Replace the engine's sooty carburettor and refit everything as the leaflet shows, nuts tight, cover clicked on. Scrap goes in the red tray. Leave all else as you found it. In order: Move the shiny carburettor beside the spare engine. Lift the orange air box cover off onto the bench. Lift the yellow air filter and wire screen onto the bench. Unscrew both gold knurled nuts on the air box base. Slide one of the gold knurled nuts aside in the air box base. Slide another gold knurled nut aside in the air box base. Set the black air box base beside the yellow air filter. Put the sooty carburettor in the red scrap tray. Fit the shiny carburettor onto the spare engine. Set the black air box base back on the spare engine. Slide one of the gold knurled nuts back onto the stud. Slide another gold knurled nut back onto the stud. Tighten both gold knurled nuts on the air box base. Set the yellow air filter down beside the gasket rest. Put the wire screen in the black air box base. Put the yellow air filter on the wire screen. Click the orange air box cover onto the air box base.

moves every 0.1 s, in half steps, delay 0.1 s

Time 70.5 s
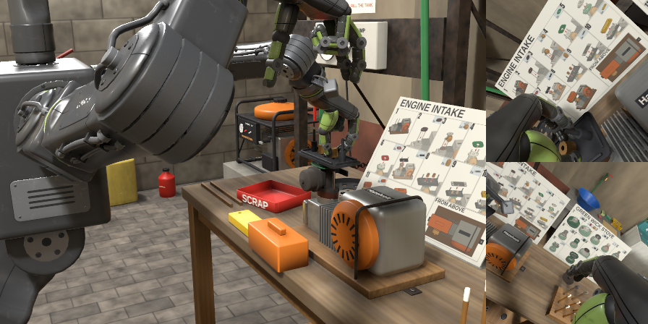C515 R520519429500600500593500537096t515488623i523606624m506606625r490540567l479539560e481514360 L542566522491597521409501459015t515468624i524439625m507435626r490460566l479461560e471525558

L473500579
L485498549
hold
hold
hold
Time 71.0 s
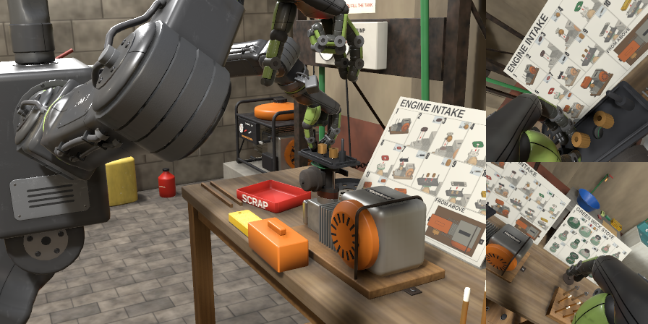C515 R520519430500600500593500537096t515488623i523606624m506606625r490540567l479539560e481514360 L537566536491597521409500459014t515467624i524439625m506439625r490460566l479461560e464526570

hold
hold
L496496506
hold
hold
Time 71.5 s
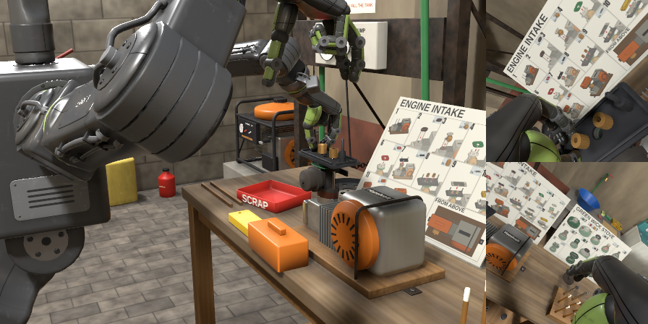C515 R520519430500600500593500537096t515488623i523606624m506606625r490540567l479539560e481514360 L537566536491597521409500459014t515467624i524439625m506439625r490460566l479461560e464526570

hold
L504498504
L510498501
L520498473
L527498441
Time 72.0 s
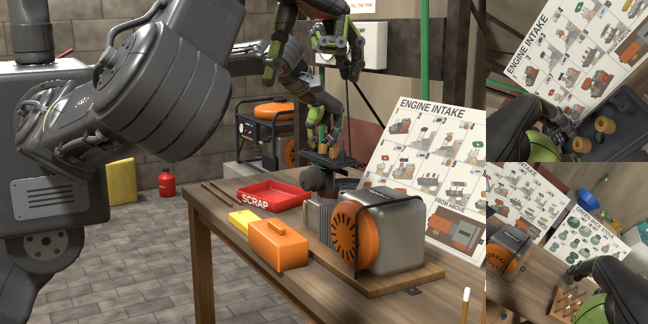C515 R520519430500600500593500537096t515488623i523606624m506606625r490540567l479539560e481514360 L539566536491597521409500459014t514468624i524439625m506439625r490460566l479461560e465526569

L532498424e536494428
L528500428e530492432
L503498450
L481498483
L466498528
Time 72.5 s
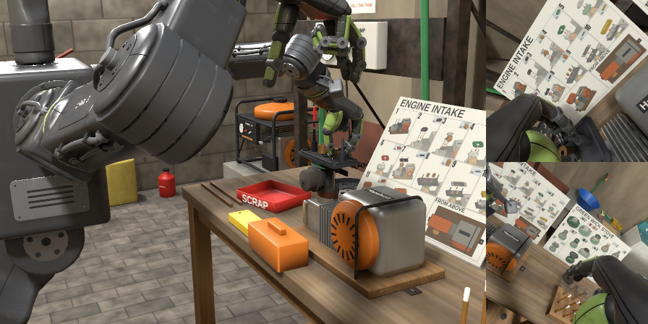C515 R520519429500600500593500537096t515488623i523606624m506606625r490540567l479539560e481514360 L544566519491597521409500459014t515468624i524439625m506439625r490460566l479461560e472525554

L460498564
L460500576
L464500572
L489498551
L513498521
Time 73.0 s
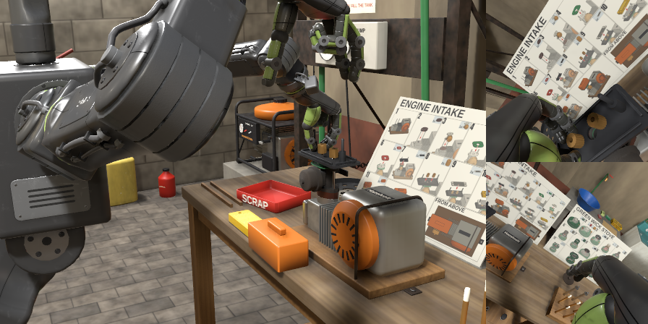C515 R520519430500600500593500537096t515488623i523606624m506606625r490540567l479539560e481514360 L536566535491597521409501459016t515467624i524435626m507438625r490460566l479461560e465526569

L527498476e520492465
L531498442
L534496424
L530498428
L503498452
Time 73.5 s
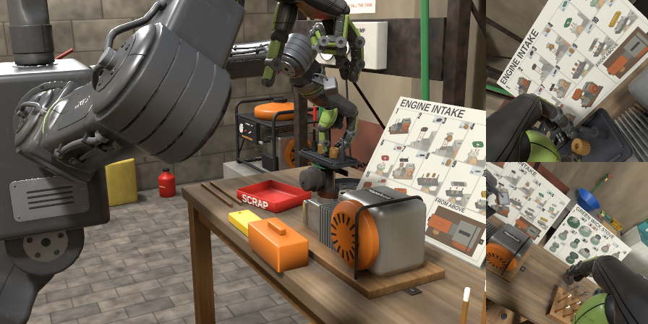C515 R520519429500600500593500537096t515488623i523606624m506606625r490540567l479539560e481514360 L544566524490597521409500459017t512471625i524439625m506439625r490460566l479461560e470526559

L479498485
L466498528
L462498562e472500560
L459500578e464498570
L464500574
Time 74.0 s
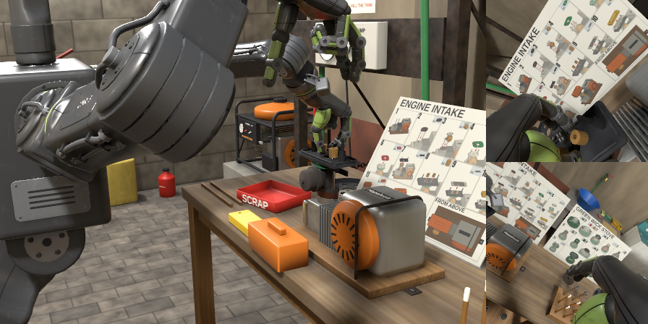C515 R520519430500600500593500537096t515488623i523606624m506606625r490540567l479539560e481514360 L539566528491597521409501459015t515468624i524437626m507438625r490460566l479461560e469526562

L487500551
L513500519
L529498476
L534498440
L532498424
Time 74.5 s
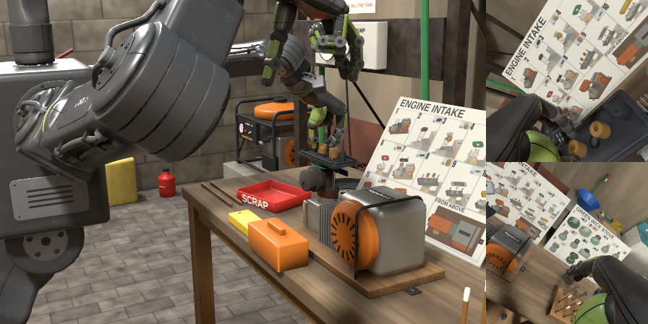C515 R520519430500600500593500537096t515488623i523606624m506606625r490540567l479539560e481514360 L540566533490597521409500459019t511472625i524439625m506439625r490460566l479461560e466526567

L528498430
L503496454
L481496483t503494499e498492500
L466498526t501498500
L462498562
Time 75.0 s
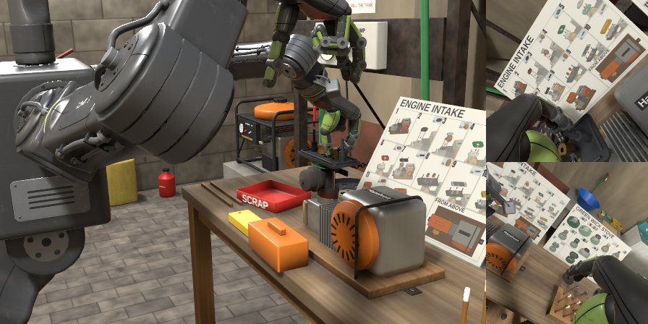C515 R520519429500600500593500537096t515488623i523606624m506606625r490540567l479539560e481514360 L543566520491597521409501459015t515467624i524439625m507436626r490460566l479461560e472525555

L459500578t500501500
L464500574
L487500551
L513498519
L529496476
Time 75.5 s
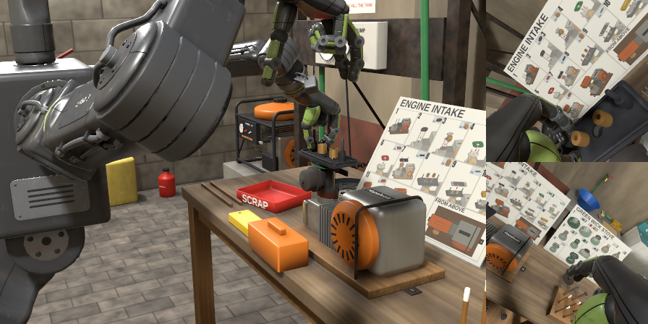C515 R520519430500600500593500537096t515488623i523606624m506606625r490540567l479539560e481514360 L537566537491597521409500459014t515468624i524438626m506439625r490460566l479461560e464527570

L533498442e534492440
L532498426t502497500
L528498430
L503496452
L479498483t504494499
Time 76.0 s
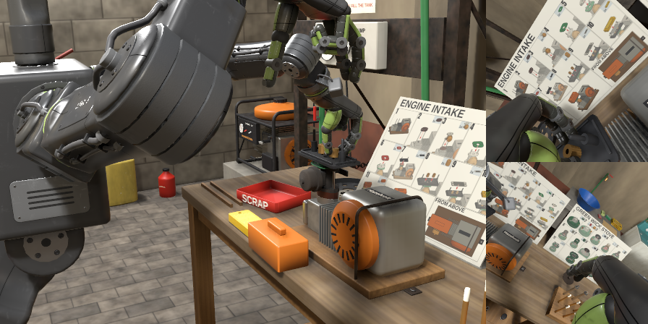C515 R520519429500600500593500537096t515488623i523606624m506606625r490540567l479539560e481514360 L545566521490597521409500459016t513470625i524439625m506439625r490460566l479461560e472526556

L466498528t501498499
L462498562
L460500576t500501500e464500570
L464500574
L489498551
